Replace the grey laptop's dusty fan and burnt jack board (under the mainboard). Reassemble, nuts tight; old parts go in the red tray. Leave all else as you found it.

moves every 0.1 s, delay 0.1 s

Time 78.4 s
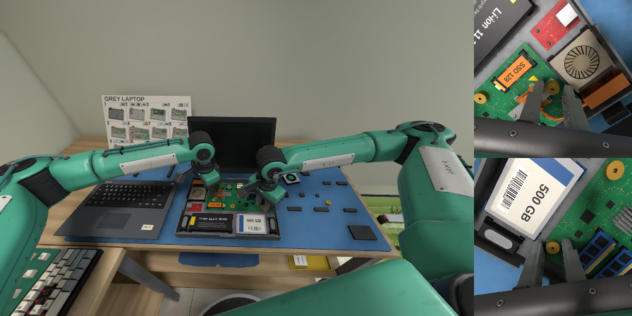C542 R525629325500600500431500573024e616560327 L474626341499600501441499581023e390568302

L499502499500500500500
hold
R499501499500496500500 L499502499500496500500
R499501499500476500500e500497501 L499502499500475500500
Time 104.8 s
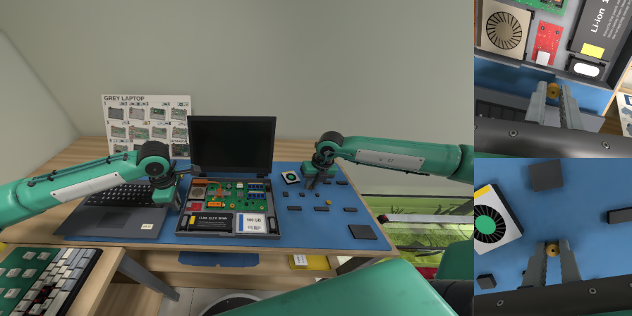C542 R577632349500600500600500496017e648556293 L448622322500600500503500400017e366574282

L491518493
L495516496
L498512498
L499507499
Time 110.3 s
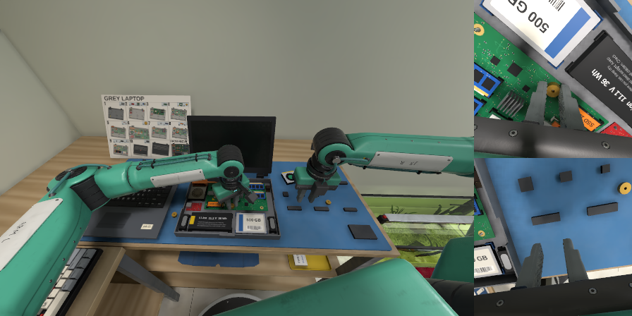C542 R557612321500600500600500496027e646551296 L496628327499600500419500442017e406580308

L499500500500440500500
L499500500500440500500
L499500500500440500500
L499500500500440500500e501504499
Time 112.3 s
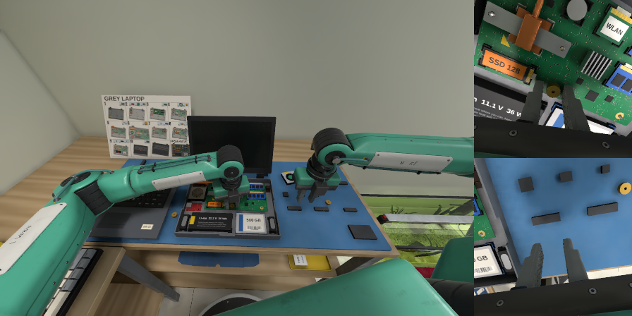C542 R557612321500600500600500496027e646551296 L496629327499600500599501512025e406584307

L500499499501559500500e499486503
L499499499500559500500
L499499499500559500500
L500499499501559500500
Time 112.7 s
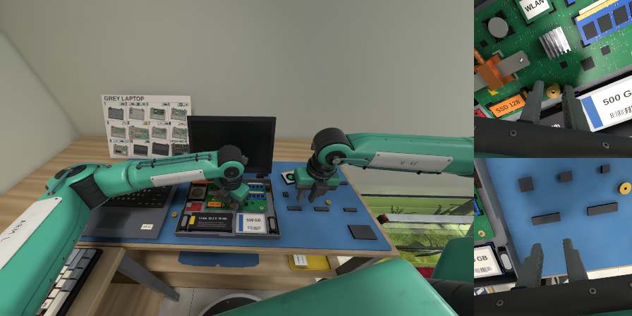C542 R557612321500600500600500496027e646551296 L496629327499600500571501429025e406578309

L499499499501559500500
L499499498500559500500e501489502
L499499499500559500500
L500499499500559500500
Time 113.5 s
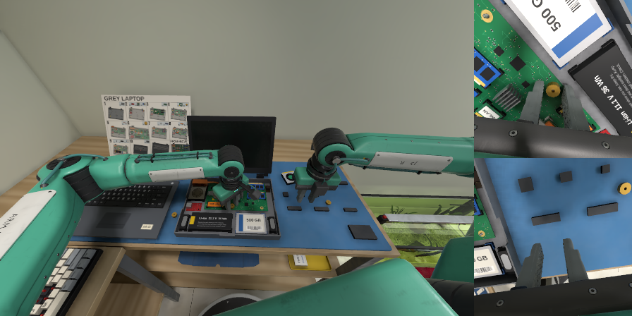C542 R557612321500600500600500496027e646551296 L496629327499600501415499447025e405572309

L499499499500559500500
L499499499500559499500e501492501
L499499499500559499500
L499499499500532500475
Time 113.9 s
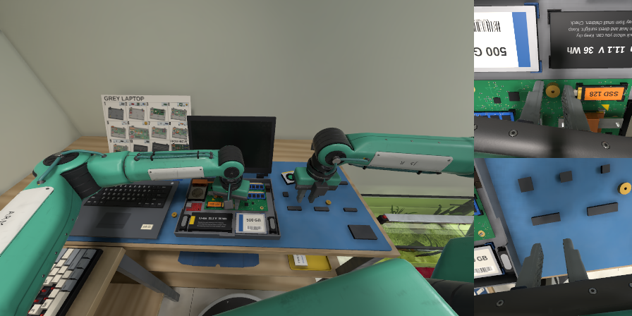C542 R557612321500600500600500496027e646551296 L496628327499600501406499533025e405568310

L500499499500484500500
L500499499500452500500
L499499499500442500500
L499499499500440500500
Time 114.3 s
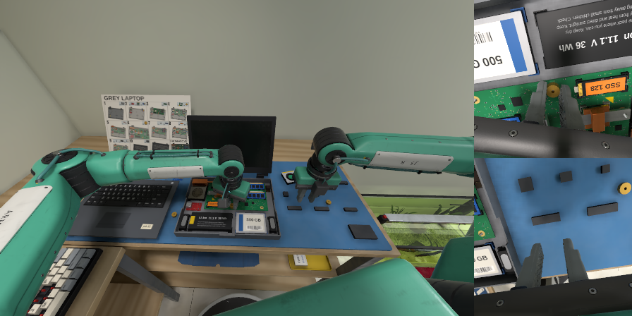C542 R557612321500600500600500496027e646551296 L496628327499600500404499527017e406568310

L499499499500441500500e499505499
L499499499500441500500
L499499499500441500500
L499499499500441500500
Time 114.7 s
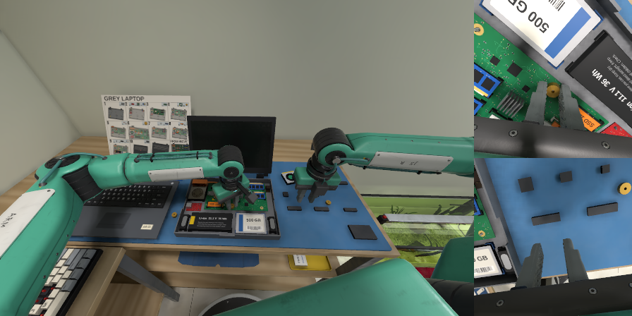C542 R557612321500600500600500496027e646551296 L496629327499600500419500442017e405571309

L499499499500441500500e502505500
L499499499500441500500
L499499499500441500500
L499499499500441500500
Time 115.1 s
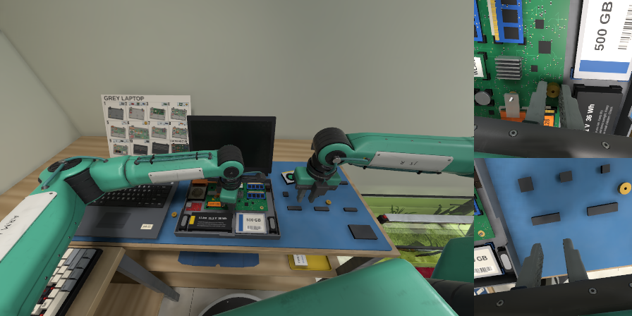C542 R557612321500600500600500496027e646551296 L496628327499600501495501400017e405574309

L499499499500441500500
L499499499500441500500
L499499499500441500500e502507499
L499499499500441500500
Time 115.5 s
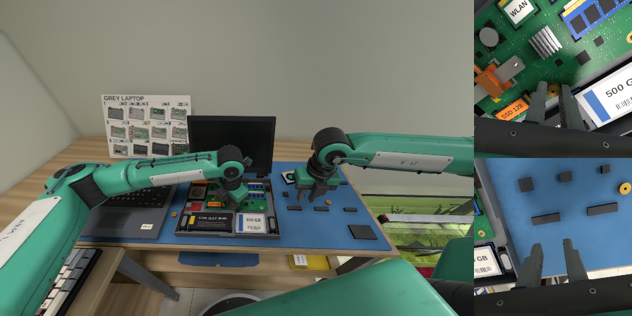C542 R557612321500600500600500496027e646551296 L496628327499600501575501434017e406579308

L499499500500441500500
L499499500500441499500
L499499500500441499500
L499499500500441500500e502511498
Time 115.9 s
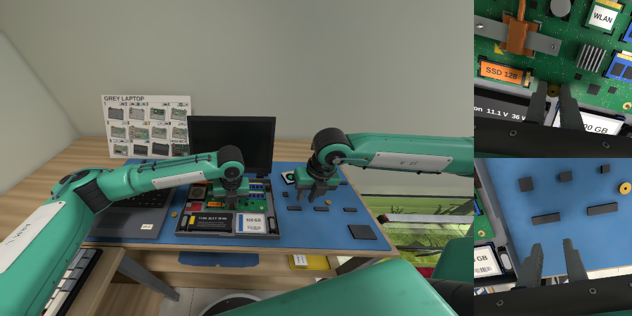C542 R557612321500600500600500496027e646551296 L496628327499600501599501517017e406583308

L499499500500441500500
L499499500500454500500
L499499500500478500500
hold
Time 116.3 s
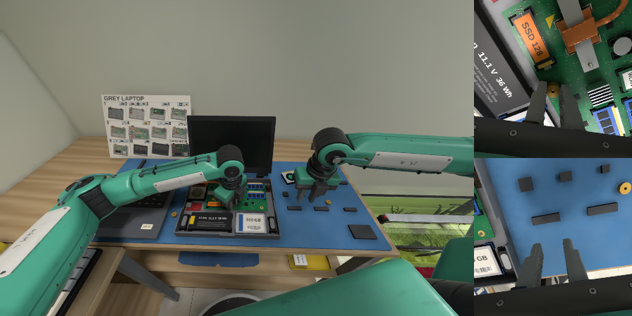C542 R557612321500600500600500496027e646551296 L496628327499600500555500583017e407588307

hold
L499499500501525500510
L499500500501550500508e498486503
L500500499500559500500
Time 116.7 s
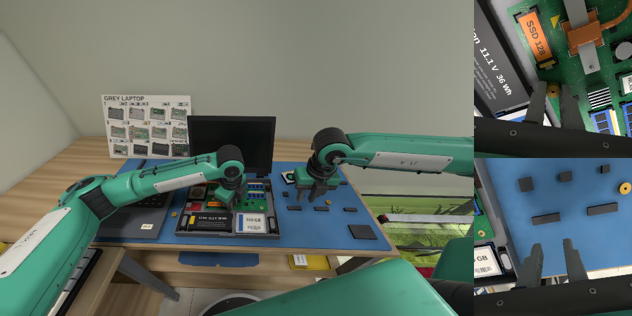C542 R557612321500600500600500496027e646551296 L496628327499600501563500578026e407588307

L500499498500559500500
L499499498500559500500
L499498499500559500500
L500499499500559500500e499487503
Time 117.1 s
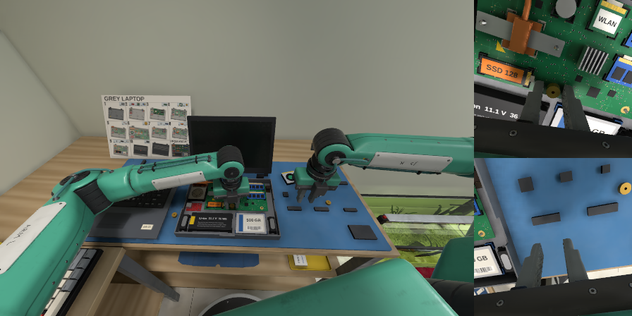C542 R557612321500600500600500496027e646551296 L496629327499600501600501500025e406583308

L500499499501559500500
L499499499501559500500
L499499498500559500500
L499499499500559500500
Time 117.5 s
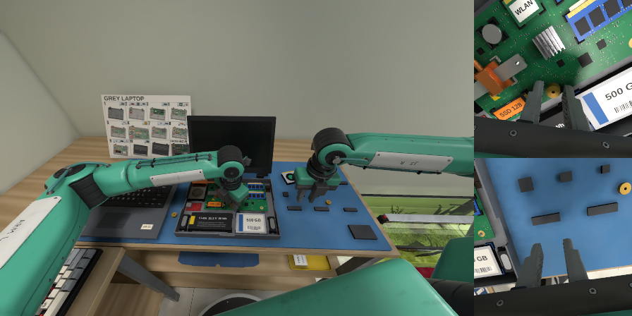C542 R557612321500600500600500496027e646551296 L496628327499600501562501422025e405578309

L500499499500559500500e500489502
L500499499500559500500
L500499499500559500500
L499500499501559500500
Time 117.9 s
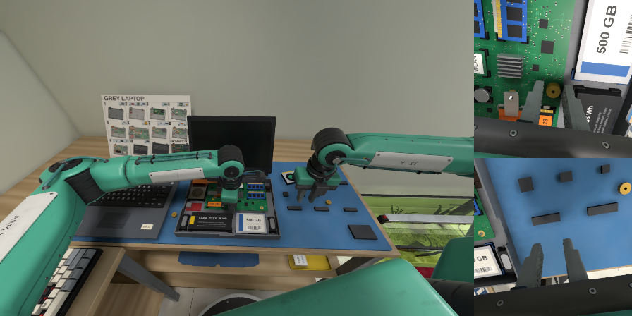C542 R557612321500600500600500496027e646551296 L496628327499600500478500403025e405573309

L499499499501559500500
L499499499500559500500e500492501
L500499499500559500500
L500499499500559500500
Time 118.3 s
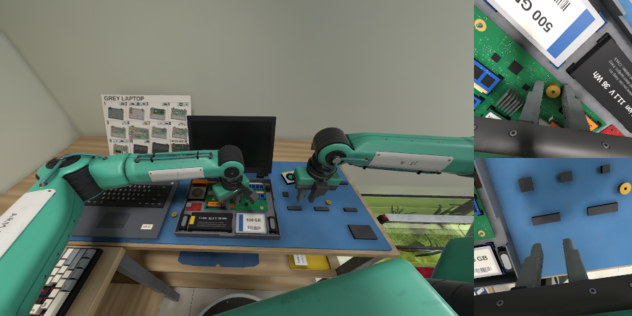C542 R557612321500600500600500496027e646551296 L496628327499600501410499457025e405571310

L499499499500551500475
L499499499500509499500e499497500
L499499499500465499500
L499499499500445500500
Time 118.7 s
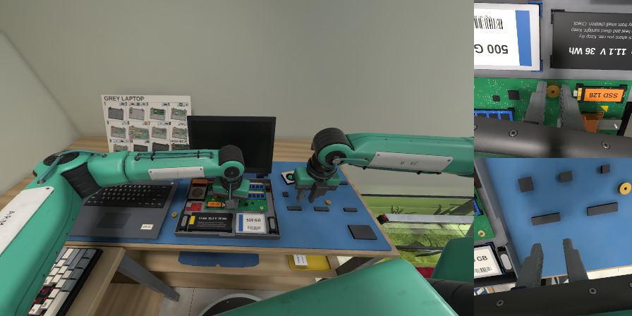C542 R557612321500600500600500496027e646551296 L496628327499600500401499513017e405568310

L499499499500441500500
L500499499500441500500
L500499499500441500500
L500499499500441500500e500506499
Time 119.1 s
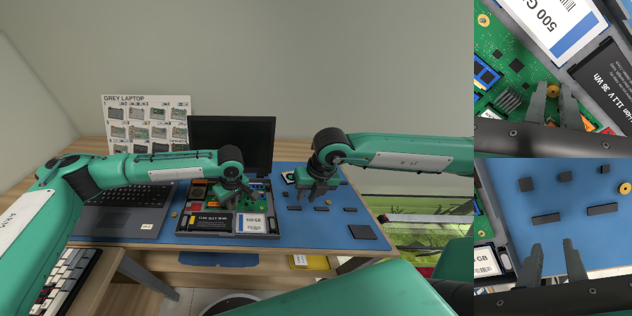C542 R557612321500600500600500496027e646551296 L496628327499600500426500433017e405572309

L500499499500441500500
L500499499500441500500
L500499499500441500500
L500499499500441500500e500508499
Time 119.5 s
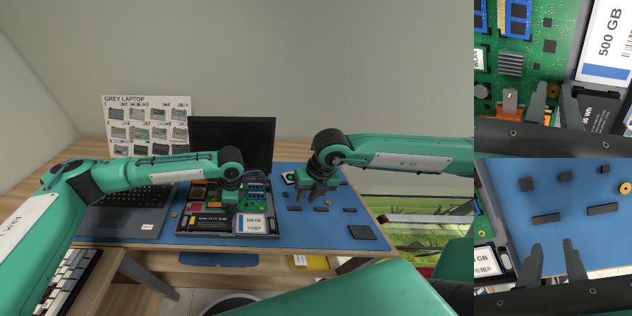C542 R557612321500600500600500496027e646551296 L496629327499600501506501400017e405575309

L500499499500441500500
L500499500500441500500
L500499500500441499500e499509498
L499499500500441499500
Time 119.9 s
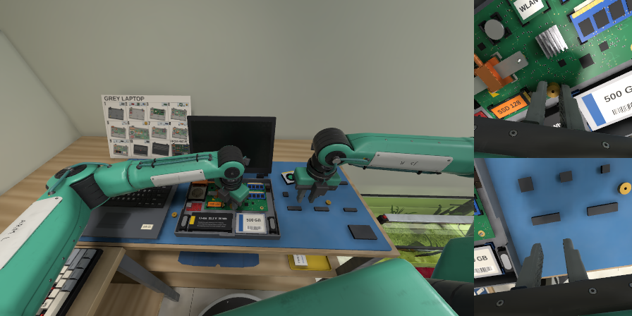C542 R557612321500600500600500496027e646551296 L496629327498600501582502442017e406579308

L499499500500440499500
L499499500500440500500
L499499500500441500500
L499499500500441500500e502510498
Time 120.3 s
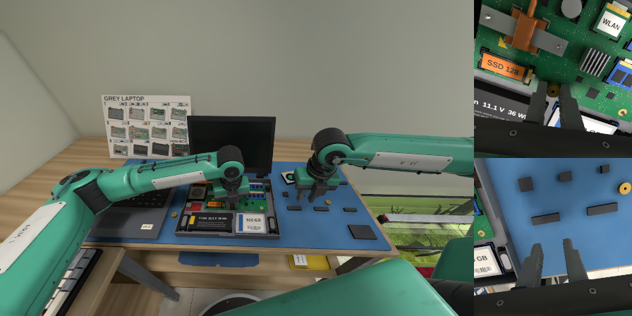C542 R557612321500600500600500496027e646551296 L496628327499600500596501528017e406584308

L499499500501449500510
L499499500501491500508
L499499500500535500500
L499499499500555500500
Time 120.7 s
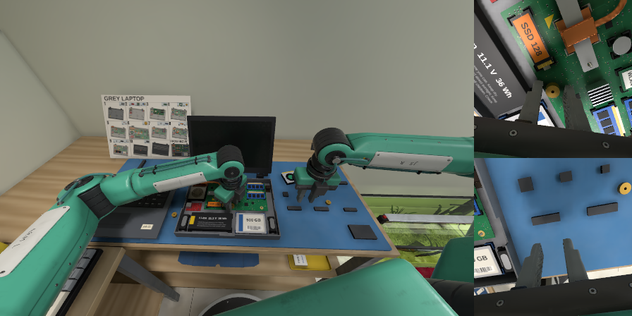C542 R557612321500600500600500496027e646551296 L496628327499600501565500576027e407587307

L500499498500559500500
L500499498500559500500e498486503
L500499499500559500500
L499500499500559500500
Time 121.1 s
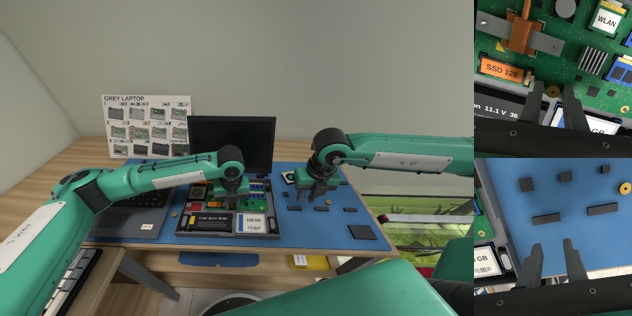C542 R557612321500600500600500496027e646551296 L496628327499600500600501500025e406582308

L499499499500559500500
L499499499501559500500e499489502
L499499499501559500500
L499499499500559500500
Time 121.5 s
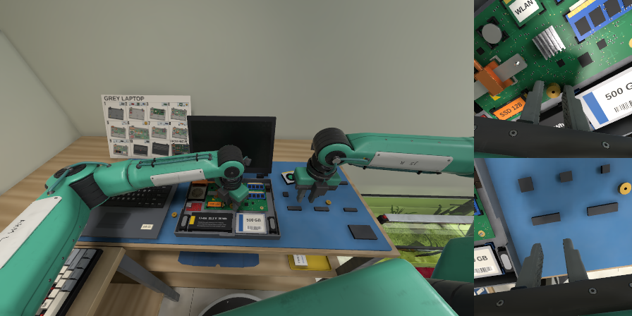C542 R557612321500600500600500496027e646551296 L496628327499600501562501422025e406577309

L500499499500559500500
L500499499500559500500e499492501
L499499498500559500500
L499499499500559500500
